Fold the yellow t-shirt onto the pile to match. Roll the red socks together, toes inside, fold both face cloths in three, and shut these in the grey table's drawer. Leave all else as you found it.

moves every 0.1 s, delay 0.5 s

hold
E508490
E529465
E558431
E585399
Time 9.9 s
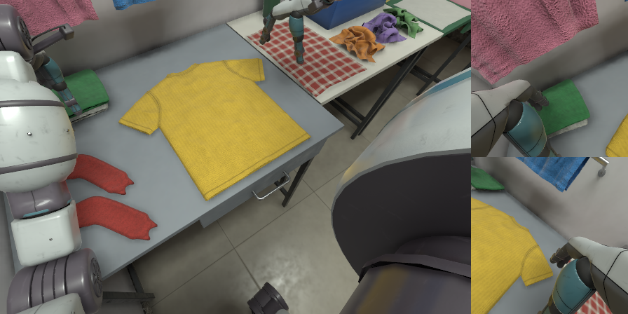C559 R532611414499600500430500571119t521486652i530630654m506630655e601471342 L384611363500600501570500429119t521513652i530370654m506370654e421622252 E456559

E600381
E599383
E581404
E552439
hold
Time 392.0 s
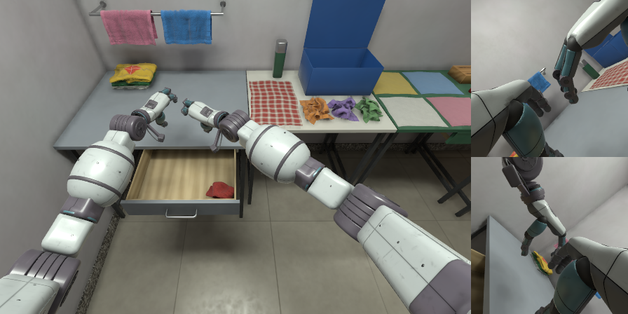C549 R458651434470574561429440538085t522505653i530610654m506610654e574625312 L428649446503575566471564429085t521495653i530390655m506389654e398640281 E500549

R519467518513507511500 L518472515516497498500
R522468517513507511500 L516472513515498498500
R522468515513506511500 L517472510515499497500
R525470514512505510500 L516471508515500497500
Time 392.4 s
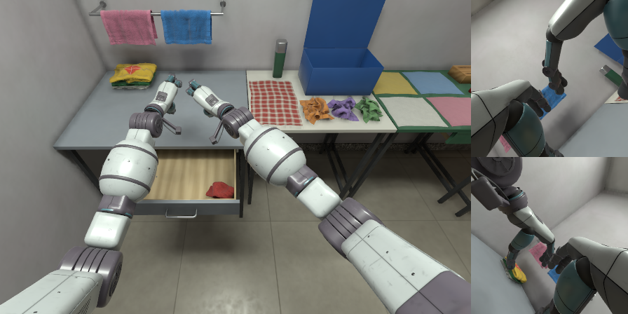C549 R462637445467557575444424533085t522505653i530610654m506610654e565632307 L434639456497560580480578440085t521495653i530390655m506389654e419645286 E500549

R526471512512505510500 L517471506515501498500
R527471510512505510500 L516472504515502498500
R527474508512505509500 L516473502514503497500
R527475507511505509500 L515473501514504496500
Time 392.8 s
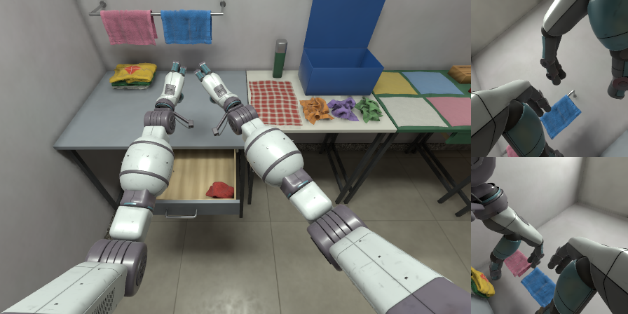C549 R470622453467537587459411522085t522505653i530610654m506610654e558635304 L441627462495543590486589457085t521495653i530390655m506389654e431644290 E500549

R527476506511504509500 L515473499513504496500
R527478504510504508500 L514476498513504497500
R528480503510504508500 L514476496512505497500
R526481501509503508500 L513477495512505497500
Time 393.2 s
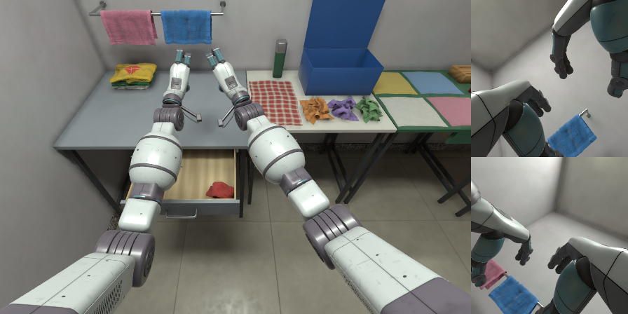C549 R480610458469518593474404510085t522505653i530610654m506610654e556635305 L447615465497523597488597477085t521495653i530390655m506389654e434642295 E500549

R525483500509503507500 L512478494511505496500
R524485499508504506500 L512480494511504496500
R523486498508504506500 L512482494510504497500
R521488497507503506500 L511483493509503497500
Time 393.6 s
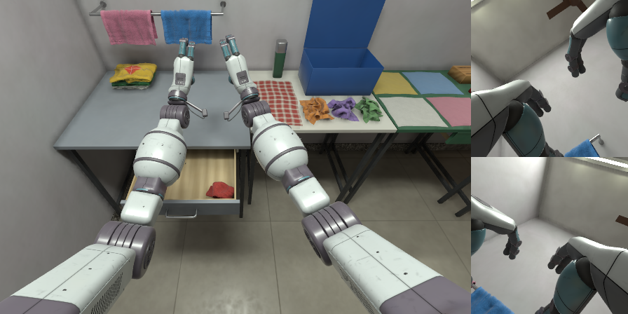C549 R492599461473500596486401496085t522505653i530610654m506610654e555633306 L454603465503505600493600495085t521495653i530390655m506389654e434639299 E500549

R520489497507503506500 L509483493509503497500
R518490497506504505500 L510485493508502497500
R516492497505504504500 L509488494507502498500
R510495498503502503500 L506492496505501498500
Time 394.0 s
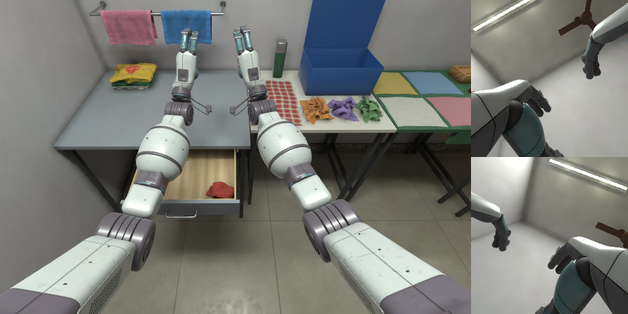C549 R503591461478486597495401485085t522505653i530610654m506610654e555632307 L459594463509489599498599511085t521495653i530390655m506389654e434636302 E500549

hold
R500500500 L500500500500500500500
hold
hold
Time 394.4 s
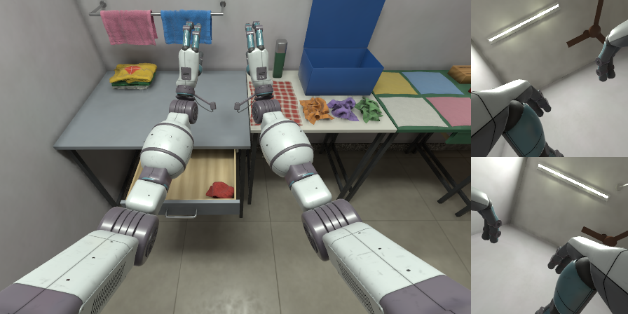C549 R511587460484476596502403476085t522505653i530610654m506610654e555632308 L463587460512477596502597523085t521495653i530390655m506389654e436634304 E500549

hold
R500505500 L500505500
R500515501499500500500e500511500 L500515501499500500500e499511499
R500526501e499524499 L500526501e500524499
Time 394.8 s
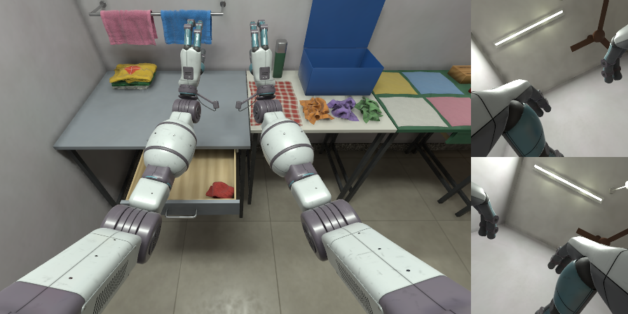C549 R514585459486473595504404473085t522505653i530610654m506610654e554632308 L464585459512472595504596527085t521495653i530390655m506389654e437634305 E500549

R499535501498500500500e498538498 L500535501498500500500e500537498
R499530501e497540499 L500530501e501539500
R500522501e496536501 L500522500e502536501
R500525499e497536500 L500524499e502535501
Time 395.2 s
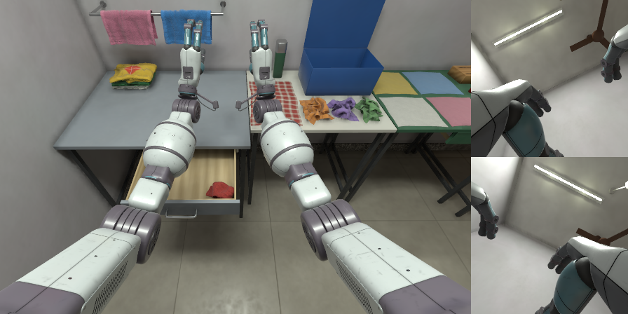C549 R514585459486473595504404473085t522505653i530610654m506610654e554632308 L464585459513473595504596527085t521495653i530390655m506389654e437634305 E500549

R500522499e498536500 L500522499e501535501
R500517499e498534501 L500518500e500533502
R500518500e498532501 L500518500e501532502
R500518500e498531501 L500519500e501531502
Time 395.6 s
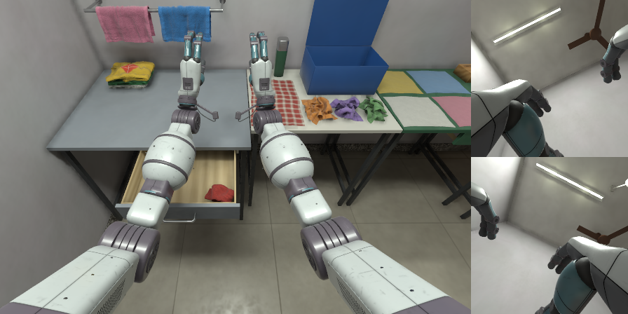C549 R514591450486475596504403476085t522505653i530610654m506611654e553637298 L465591450513475596504597525085t521495653i530390655m506389654e437638295 E500549

R500517500e498530502 L499517500e501529502
R500517499501500500500e498529502 L499517500e501528502
R500518500e498528502 L500517500501500500500e501528502
R500518500501500500500e498527502 L501517500e501527502
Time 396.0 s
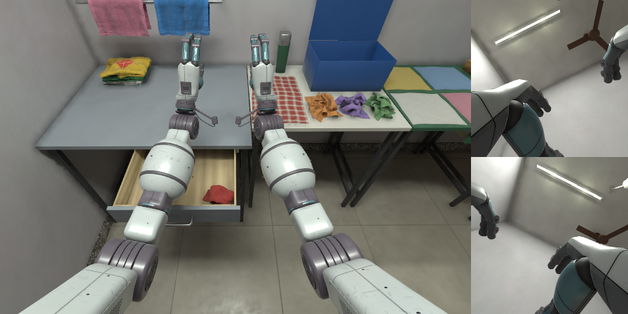C549 R514589441486475596504403475085t522505653i530610654m506611654e552642289 L465588441513475596503597525085t521495653i530390655m506389654e438643287 E500549

R500516500e497526502 L501517500e501526502
R500518500e497526501 L500517500501500500500e502525502
R500516500501500500500e497525502 L500516500e502525502
R500514500e497524502 L500514499e502525502
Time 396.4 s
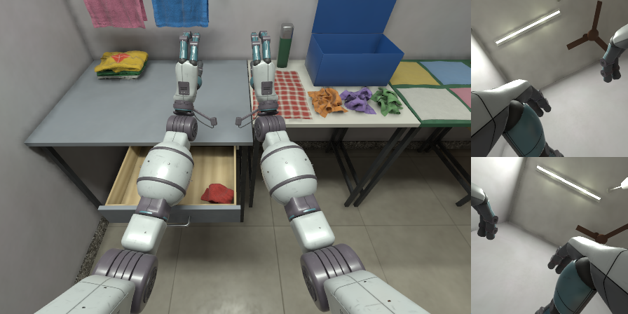C549 R514585436486475596504403475085t522505653i530610654m506611654e552641284 L464585436513475596503597525085t521495653i530390655m506389654e438642282 E500549

R500508500501500500500e497520502 L500508500501500500500e502520503
R500501500e497510502 L500501500
hold
hold
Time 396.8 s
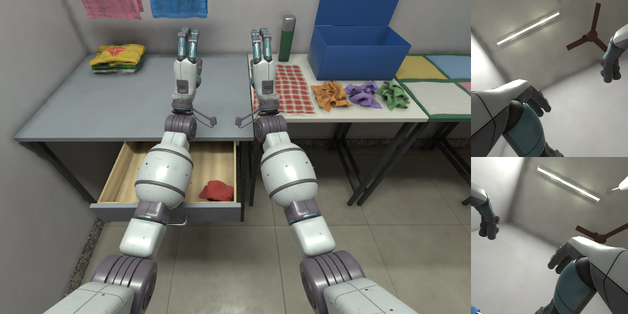C549 R514582432486474596504403474085t522505653i530610654m506611654e551641281 L465581432513474596503596526085t521495653i530390655m506389654e439642279 E500549

hold
hold
hold
E500509
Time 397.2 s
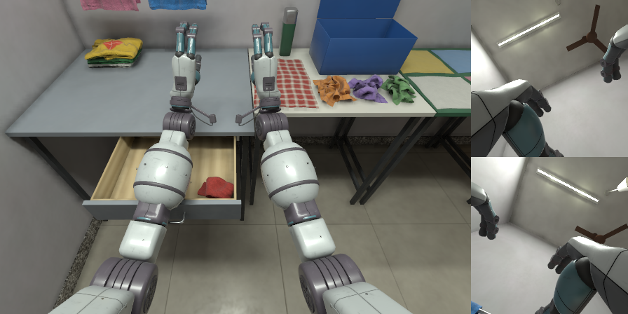C549 R514577430486473595504404473085t522505653i530610654m506611654e549641280 L465577430513473595503596527085t521495653i530390655m506389654e440642278 E500549

E500532
E500560
E500578
E500574
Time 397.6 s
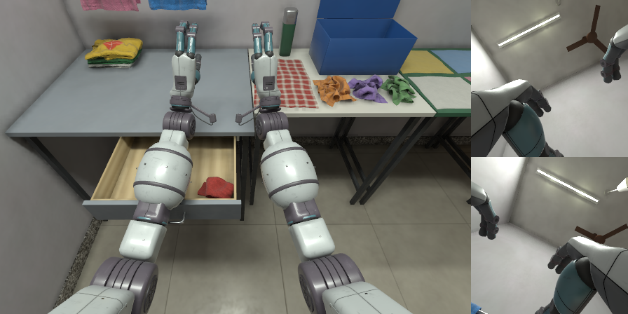C549 R514577430486473595504404473085t522505653i530610654m506611654e549641280 L465577430513473595503596527085t521495653i530390655m506389654e440642278 E500549

hold
hold
hold
hold
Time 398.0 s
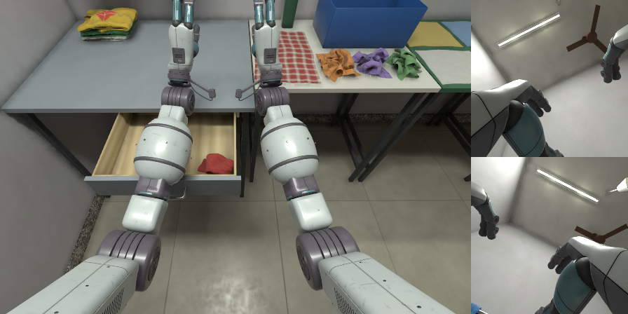C556 R514575432486473595504404473085t522505653i530610654m506611654e549639281 L464574431513473595503596527085t521495653i530390655m506389654e440639279 E500556

hold
hold
hold
Le497499500
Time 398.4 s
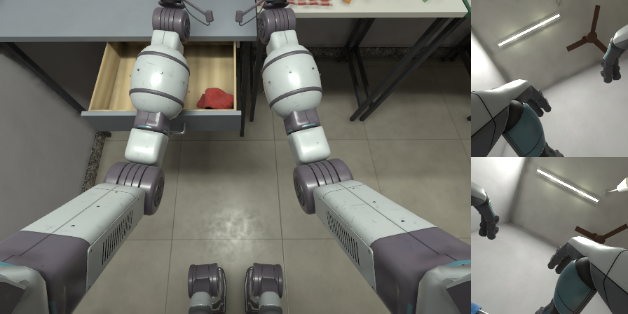C569 R513572435486473595504404473085t522505653i530610654m506611654e549635284 L464571434512473595503596527085t521495653i530390655m506389654e439636282 E500568

Le486498502
L499500500e474495504
Le468493505
Le467491506
Le467490507
Le467488507
L499500499e467485508
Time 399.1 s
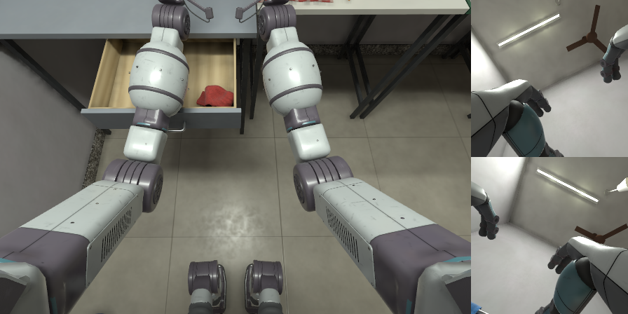C569 R513572435486473595504404473085t522505653i530610654m506611654e549635284 L464571434512473595503596527085t521495653i530390655m506389654e437635282 E500569

Le468483509
L499501500500500500500e468482510
Le469480512
R500500500 L500500500e469477513
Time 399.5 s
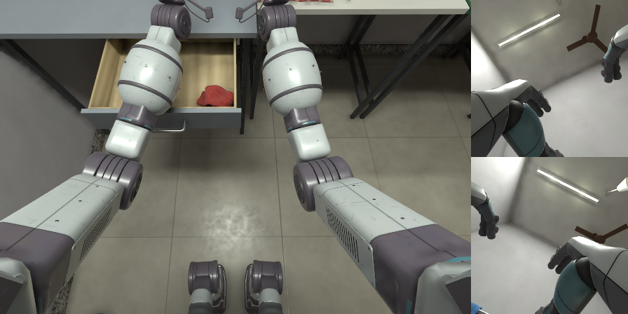C569 R513572435486473595504404473085t522505653i530610654m506611654e549635284 L464571434512473595503596527085t521495653i530390655m506389654e425632284 E500569

Le470475513
Le472473514
Le474471515
Le475469516
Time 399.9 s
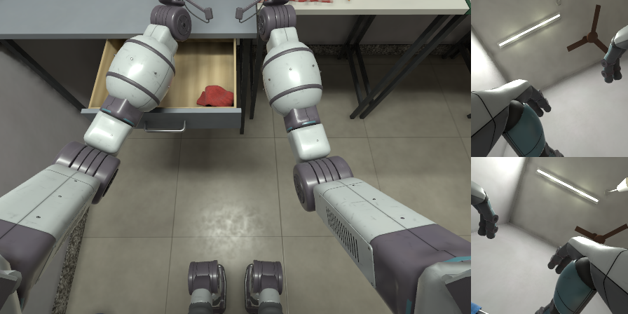C569 R513572435486473595504404473085t522505653i530610654m506611654e549635284 L464571434512473595504596527085t521495653i530390655m506389654e412626288 E500569

L499500500e477468516
Le480468516
Le483466517
Le488474513
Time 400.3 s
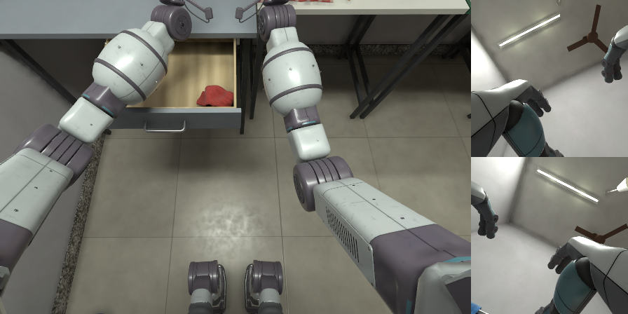C569 R513572435486473595504404473085t522505653i530610654m506611654e549635284 L464571434512473595504596527085t521495653i530390655m506389654e400616293 E500569

hold
L500500500500500500500
hold
hold
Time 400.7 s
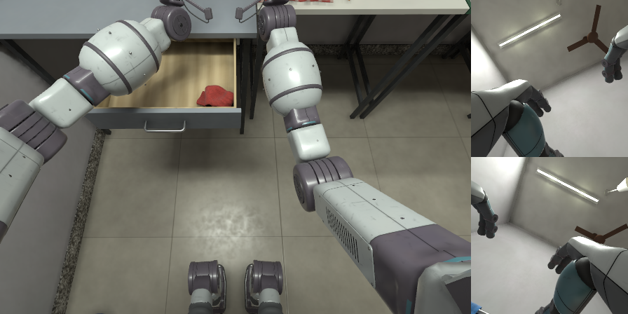C569 R513572435486473595504404473085t522505653i530610654m506611654e549635284 L464571434512472595504596527085t521495653i530390655m506389654e391604299 E500569

hold
Re504500501
Re515498503
Re526496506
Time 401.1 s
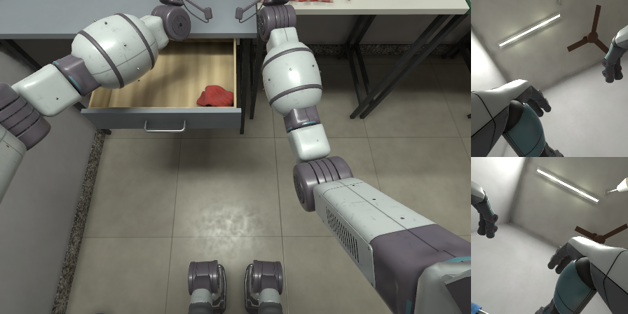C569 R513572435486473595504404473085t522505653i530610654m506611654e549635284 L464571434512472595504596527085t521495653i530390655m506389654e388597302 E500569

Re532493508
Re533492508
Re533490509
Re533488510
R501500500e533486511
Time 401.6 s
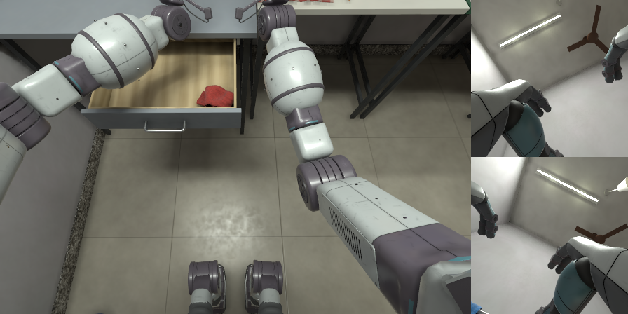C569 R513571435486473595504404473085t522505653i530610654m506611654e551635285 L464571434512472595504596527085t521495653i530390655m506389654e388597302 E500569

Re532484512
Re532482513
Re531479514
Re530477515
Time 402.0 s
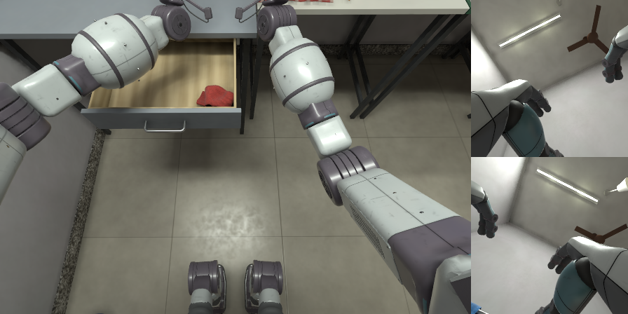C569 R513571435486473595504404473085t522505653i530610654m506611654e564632288 L464571434512472595504596527085t521495653i530390655m506389654e388597302 E500569

Re529475516
R501500500e528473517
Re526471517
Re523469518
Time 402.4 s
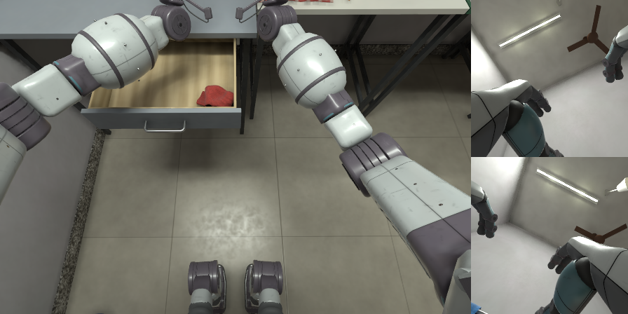C569 R513571435486473595504404473085t522505653i530610654m506611654e576626293 L464571434512472595504596527085t521495653i530390655m506389654e388597302 E500569

Re521468518
Re518467519
R501500501500501500500e516467518
Re510476513
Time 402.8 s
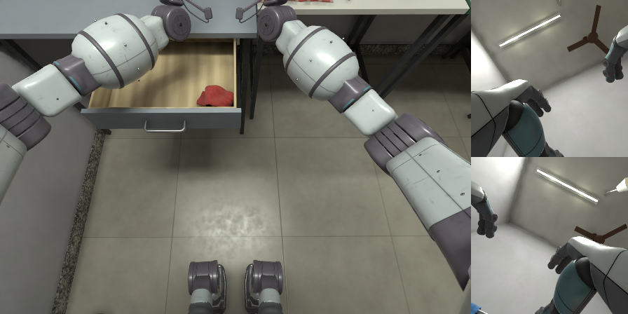C569 R513572434486473595504404473085t522505653i530610654m506611654e588616299 L464571434512472595504596527085t521495653i530390655m506389654e388597302 E500569

hold
hold
hold
E500498
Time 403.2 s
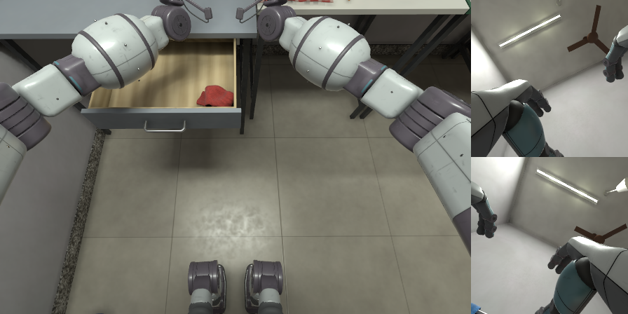C569 R513572434485473595505404473085t522505653i530610654m506611654e596603306 L464571434512472595504596527085t521495653i530390655m506389654e388597302 E500569

E500482
E500452
E500419
E500395
E500390
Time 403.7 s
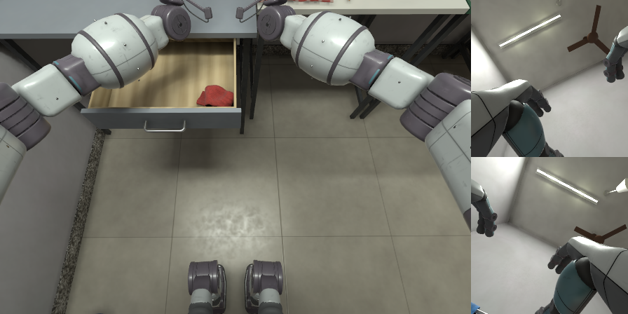C569 R513572435486473595504404473085t522505653i530610654m506611654e599597310 L464571434512472595504596527085t521495653i530390655m506389654e388597302 E500569

E500407
E500440
hold
hold
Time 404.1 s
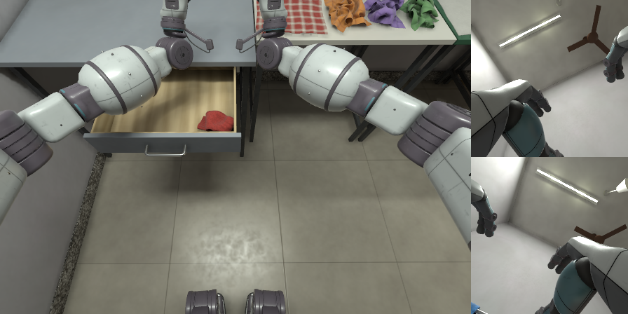C561 R513574433486473595504404473085t522505653i530610654m506611654e599599307 L464573432512472595504596527085t521495653i530390655m506389654e388600300 E500561

hold
hold
hold
hold
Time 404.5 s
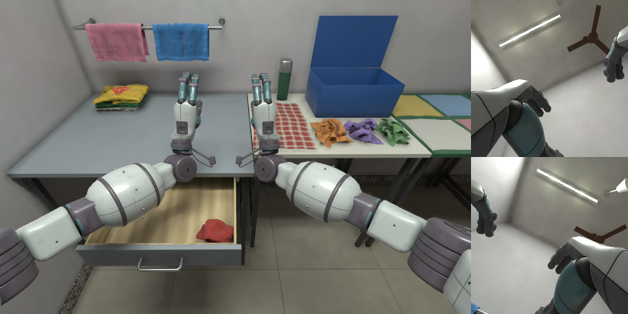C538 R514581429487473595504404473085t522505653i530610654m506611654e599607303 L465581429513472595504596527085t521495653i530390655m506389654e388607297 E500538

hold
B505503500
B512508500
B521514500
B529520500
B536525500
B543530500
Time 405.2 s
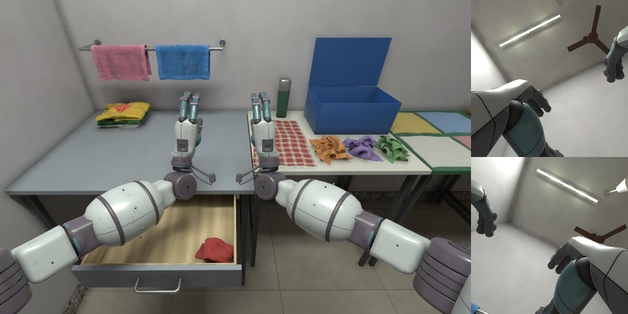C536 R514582429487473595504404473085t522505653i530610654m506611654e599608303 L465581428513472595504596527085t521495653i530390655m506389654e388608297 E500536

B548533500
B553536501
L499502502 B555538501
B557539500
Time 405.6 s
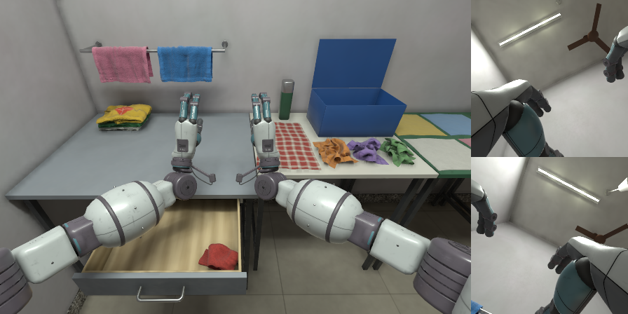C536 R514582429487473595504404473085t522505653i530610654m506611654e599608304 L465581428513472595504596527085t521495653i530390655m506389654e388608298 E500535

B557539500
B557539500
B555538500
B551535500
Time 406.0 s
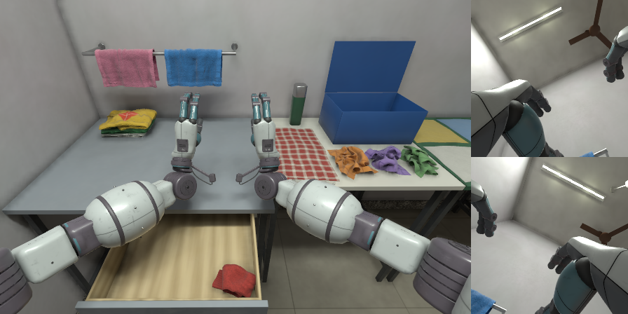C536 R514582429487473595504404473085t522505653i530610654m506611654e599608303 L465581428513472595504596527085t521495653i530390655m506389654e388608297 E500535

B546532500
B540528501
B534523500
B526517500
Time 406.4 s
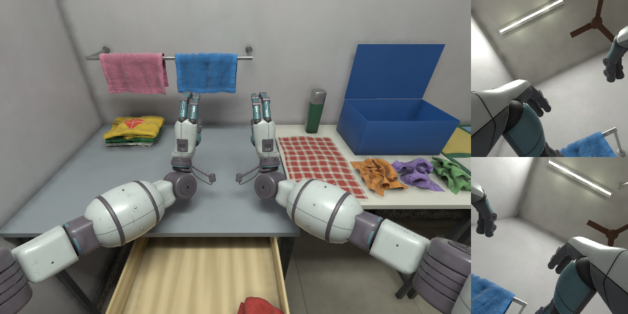C536 R514582429487473595504404473085t522505653i530610654m506611654e599608303 L465581428513473595504596527085t521495653i530390655m506389654e388608297 E500536

B518512500
B509507500
hold
hold
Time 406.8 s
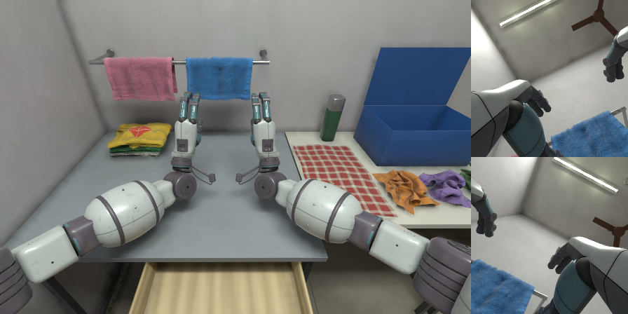C536 R514582429487473595504404473085t522505653i530610654m506611654e599608303 L465582428513473595504596527085t521495653i530390655m506389654e389608297 E500536

hold
hold
hold
hold
